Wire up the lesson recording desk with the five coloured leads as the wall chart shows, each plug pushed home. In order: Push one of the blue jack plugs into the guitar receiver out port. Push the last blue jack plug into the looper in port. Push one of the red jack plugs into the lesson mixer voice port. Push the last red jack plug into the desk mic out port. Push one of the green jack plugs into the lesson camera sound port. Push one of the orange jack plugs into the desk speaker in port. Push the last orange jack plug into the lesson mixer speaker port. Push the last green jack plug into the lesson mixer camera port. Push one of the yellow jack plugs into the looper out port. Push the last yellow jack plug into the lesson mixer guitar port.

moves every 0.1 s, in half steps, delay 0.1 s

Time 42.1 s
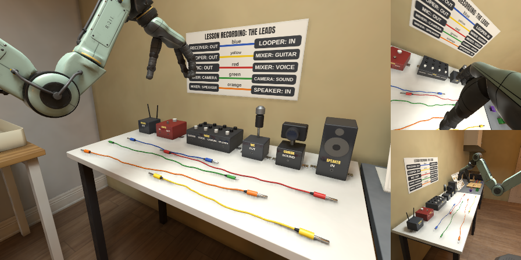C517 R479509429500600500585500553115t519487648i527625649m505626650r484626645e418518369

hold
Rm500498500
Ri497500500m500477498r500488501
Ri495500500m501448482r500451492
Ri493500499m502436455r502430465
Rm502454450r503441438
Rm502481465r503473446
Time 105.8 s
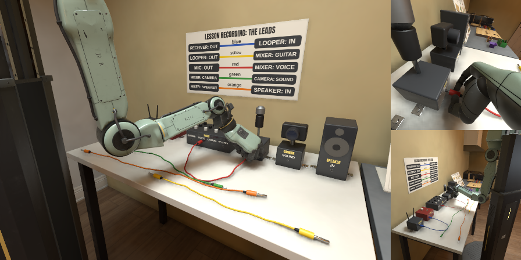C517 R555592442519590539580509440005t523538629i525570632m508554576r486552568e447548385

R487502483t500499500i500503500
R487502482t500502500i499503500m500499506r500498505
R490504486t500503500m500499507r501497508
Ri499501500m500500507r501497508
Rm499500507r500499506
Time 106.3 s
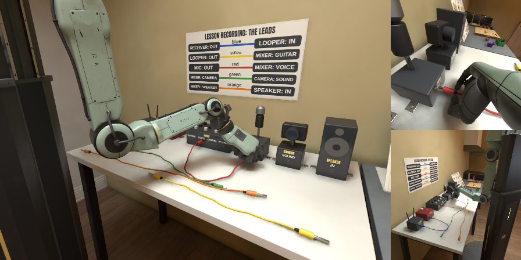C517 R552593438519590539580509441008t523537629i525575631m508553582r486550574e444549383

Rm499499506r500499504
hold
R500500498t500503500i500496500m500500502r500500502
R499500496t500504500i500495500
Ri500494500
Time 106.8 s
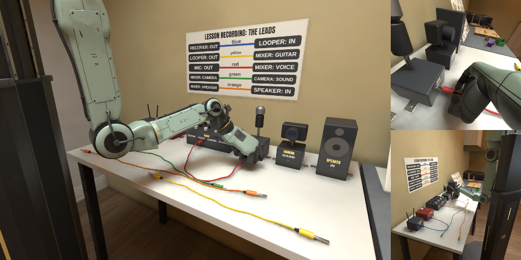C517 R552593438519590539580509440004t523539629i524573631m508552589r486548579e443549383

Rt500503500i501494500
Rt500503500i501494500
R502500502t500503500i501494500
R503500507t500504500i500499499
R506498513t500503498i500495497r500500499
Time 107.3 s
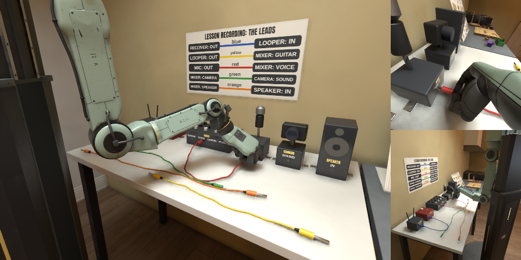C517 R552593438519590539580509440000t522543629i525565632m508552589r486549580e444549383

R511498520t501511494i502488493m500500497r500500497
R514498523t503518490i504481488m500500496r500500496
R516498525t505519489i505480486
R515498529t505518490i504480487m500500496r500500497
R512496526m500500496r500500497
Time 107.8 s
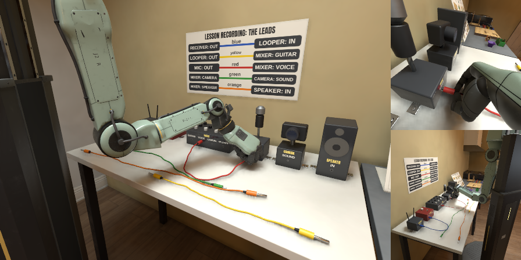C517 R554593441519590538579509440000t520546627i525565631m508553585r486549576e447548385

Rt505517491m500500496r500500497
Rm500500496r500501497
Ri504480487m500500496r500501497
hold
Rm500501497r500501497
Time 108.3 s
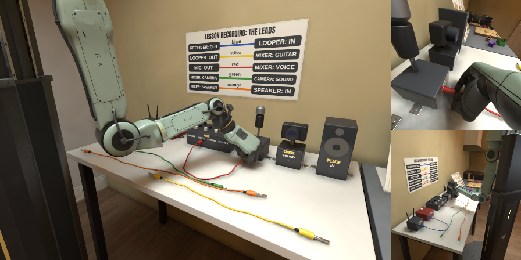C517 R554593442519590538579509439000t520546627i525565631m508553579r486550571e447548386

hold
R504496513t505514493i504483489m500500499
R500496502t503502498i501497495m500500502r500499504
R496496497t503490500i499513499m500499509r500500508
R496498497t502484503i498518500m500499511r500500508
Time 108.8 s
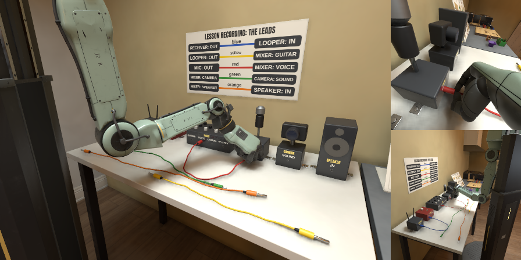C517 R554593441519590539579509440000t521546627i525566631m508553577r486550569e447548385

R496490497t501483504i497519501r500499506
R495478493t500489502i499509500m500500505r500498504
R492466486500504500500t500496500i500502500
R488458476500512500500t500500499
R481464468498520500500i500499500
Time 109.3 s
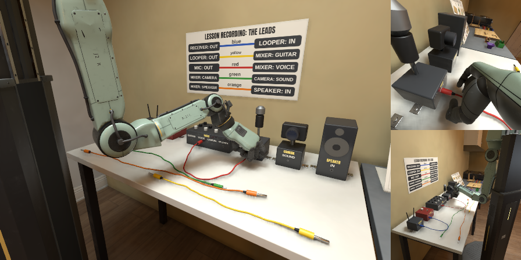C517 R553588440519590539579509439022t522528629i523585630m508552589r486548579e445549384

R476480461498528500500
R477494459498532498500
R477500459496534497500
R477502459496536499500
R477506457496536499500
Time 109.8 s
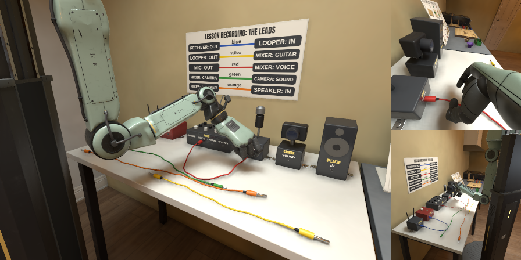C517 R547582428531590530558506419021t522528628i523584630m508552589r486548580e441549381

R477508457496536499500
R477510457496536499500
R479512458496534499500
R479514460496534499500
R479516460496536501500
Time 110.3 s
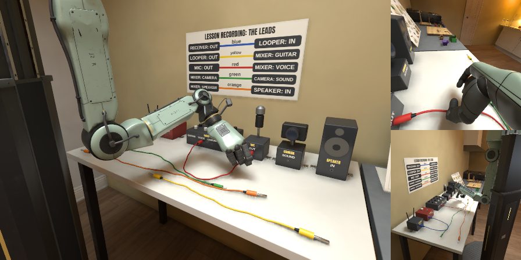C517 R541585415540590515528504404021t522529628i523584630m508552589r486548580e440549381

R479518460496536501500
R482518462496532499500
R483518467496528499500
R486514473498522502500
R491510482498516502500
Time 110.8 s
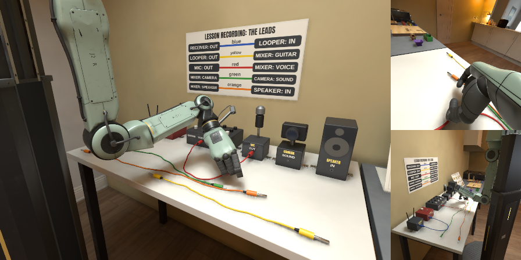C517 R535590405543590500498501400021t522529628i523584630m508552589r486548580e441549382

R495506491498510502500
R499504496
hold
hold
hold
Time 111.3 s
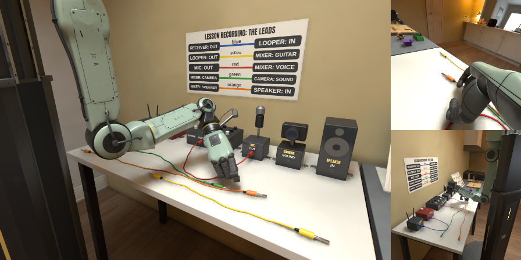C517 R534591402542591496492500400021t522529628i523584630m508552589r486548580e442549382

R498512500
R496526497
R493532493
R490532490
R485520483
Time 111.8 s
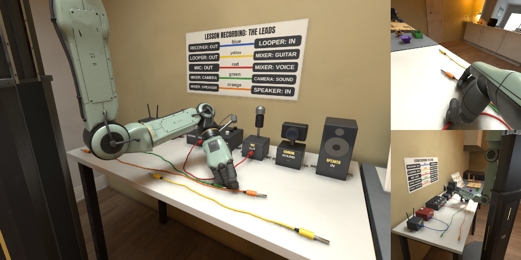C517 R533597401542591496492499400021t522529628i523584630m508552589r486548579e440549381

R478510476502500500500
R475510471
R474506473
R476500474r501501501
R479492478
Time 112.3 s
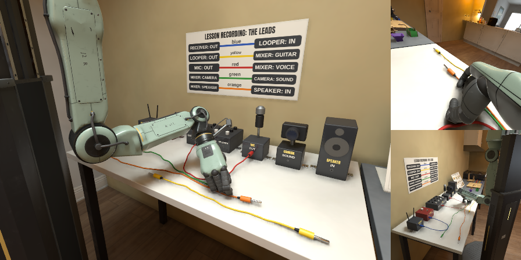C517 R527598394541591497492500400021t523529628i523584630m508552589r487548580e433549375

R483476493500498498500
R484464509500496498500
R477468525500492500500r499500500
R470480535500488500500
R472488532500488500500
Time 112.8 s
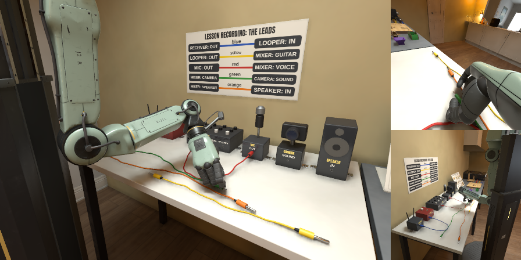C517 R521591397542591499497500400021t522529628i523584630m508552589r487549580e430548372

R480492521500492500500
R490496510500496500500
R497500504
hold
hold
hold
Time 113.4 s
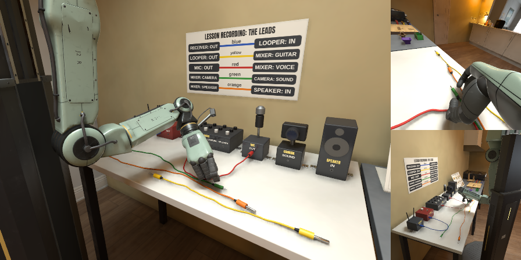C517 R518590401543590501502500400021t522529628i523584630m508552589r486549580e429548369

R501504496500504500500t500503500i500497500
R503508492500508500500t500505500i501495500
R504512489500512500500
R503516484500518500500i501496500
R503522482500518500500i500496500
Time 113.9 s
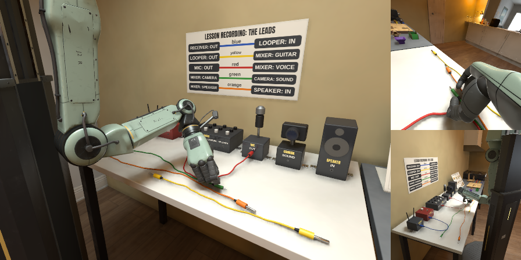C517 R518592398543590497492500400013t523533629i524579630m508552589r486549580e431548371

R505526485500516502500t500501500i500496500
R503526492500510500500t500502500i500496500
R500522498500504500500t500503500i501496500
R498514500t500504500i501496500
Ri500496500
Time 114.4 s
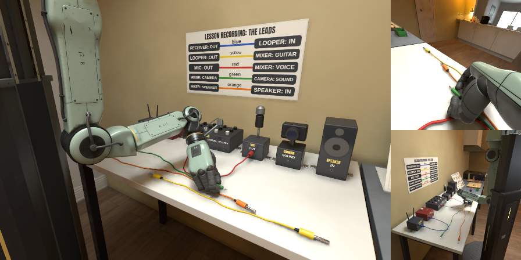C517 R519598396542590493484500401008t523536628i524573630m508552589r486549580e432548373

Rt499503500i500496500
Rt499503500i500495500
hold
R500502500t499503500i500495500
R500490500t499499500i500499500
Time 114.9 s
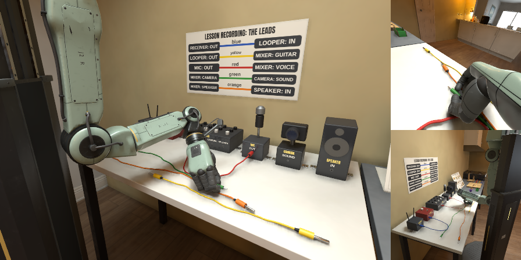C517 R519598396542591493484500401002t522540628i524569631m508552589r486549580e432548373

R502474502t500505498i501494497m500500498r500500498
R510452504500494500500t501511495i502489494m500500496r500500496
R521440506502488502500t501512495
R541454509501480504500t500498502i499502502m500500502r500500502
R561474513501472506500t500499503i500501504
